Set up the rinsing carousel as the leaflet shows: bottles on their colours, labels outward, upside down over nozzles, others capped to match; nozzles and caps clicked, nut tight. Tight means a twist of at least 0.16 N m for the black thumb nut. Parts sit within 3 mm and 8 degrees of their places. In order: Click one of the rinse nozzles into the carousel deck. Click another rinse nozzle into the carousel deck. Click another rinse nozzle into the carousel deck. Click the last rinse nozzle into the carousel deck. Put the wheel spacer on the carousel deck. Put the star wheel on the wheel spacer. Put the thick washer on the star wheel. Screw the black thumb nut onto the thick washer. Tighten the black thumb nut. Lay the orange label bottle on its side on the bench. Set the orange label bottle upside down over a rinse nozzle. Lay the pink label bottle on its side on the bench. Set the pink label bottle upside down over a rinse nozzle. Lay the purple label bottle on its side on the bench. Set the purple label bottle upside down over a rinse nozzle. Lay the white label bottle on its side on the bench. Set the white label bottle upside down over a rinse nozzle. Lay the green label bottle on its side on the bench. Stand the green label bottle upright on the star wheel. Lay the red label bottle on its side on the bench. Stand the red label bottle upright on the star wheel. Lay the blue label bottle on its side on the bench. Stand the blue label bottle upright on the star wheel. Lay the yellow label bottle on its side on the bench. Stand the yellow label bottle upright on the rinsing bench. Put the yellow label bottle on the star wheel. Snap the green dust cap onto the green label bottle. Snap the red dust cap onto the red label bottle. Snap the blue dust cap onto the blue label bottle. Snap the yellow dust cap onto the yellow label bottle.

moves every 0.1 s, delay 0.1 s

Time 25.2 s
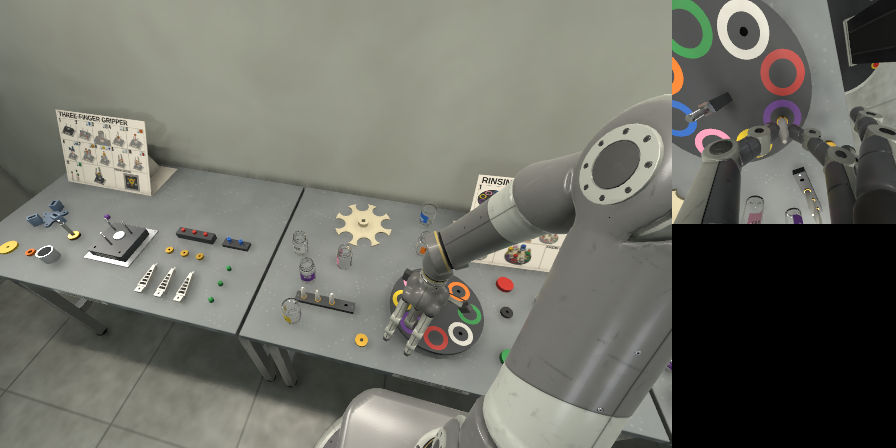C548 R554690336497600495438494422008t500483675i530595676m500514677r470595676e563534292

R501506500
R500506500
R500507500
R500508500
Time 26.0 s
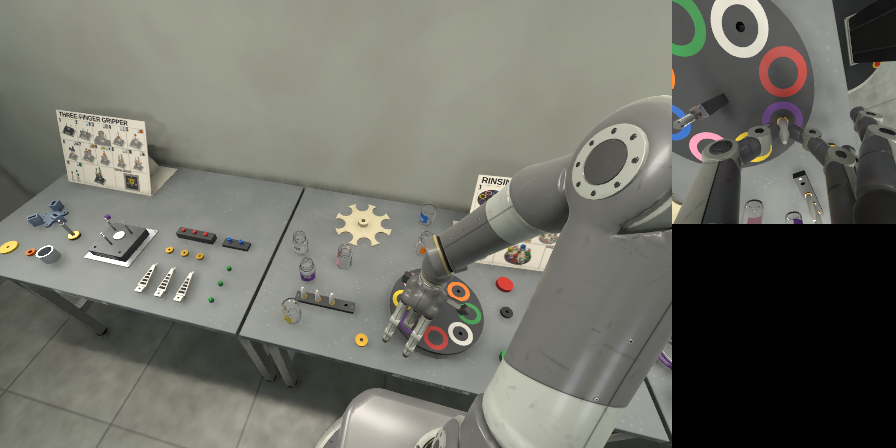C548 R554693336496600496438494421007t500483675i530595676m500514677r470595676e564536295

hold
hold
hold
R500500500
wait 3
Rt500515494m500477489
Rt500506498m500490496
Rt500499500m500501500
Rt500498500m500502500
Rt500497500m500503500
Rt500496500m500503500
Rt500489500i500512494m500511500r500512494
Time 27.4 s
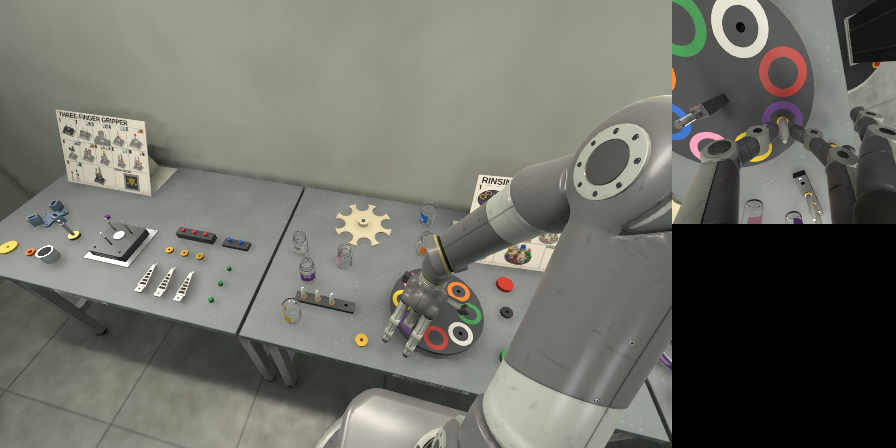C548 R554692336496600496438494421013t500481675i530595676m500516678r470595676e564536294

Rt500491500i500517491m500510500r500517491
Ri500517490r500517490
Ri500514490r500514490
R500499500i500511492r500511492
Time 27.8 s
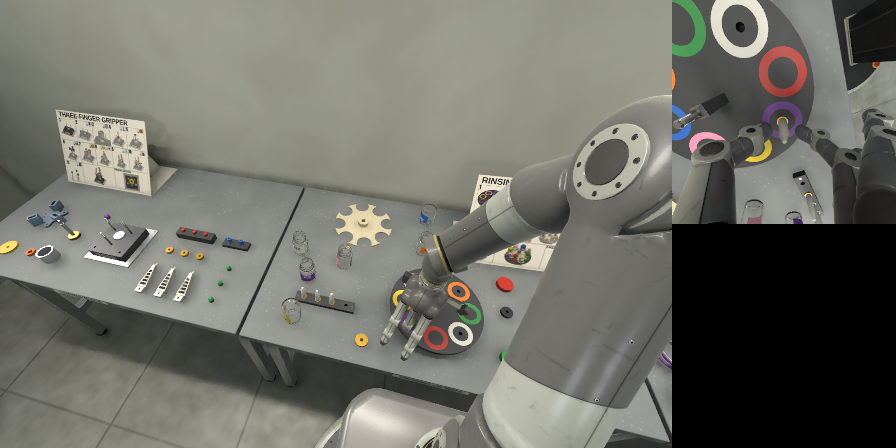C548 R554692336496600496438494421031t500472676i530610669m500526678r470610669e564536294

R500491500500499500500i500511491r500511491
R498480500500498500500
R485476504500496500500i500505496r500505496
R470478510499494500500
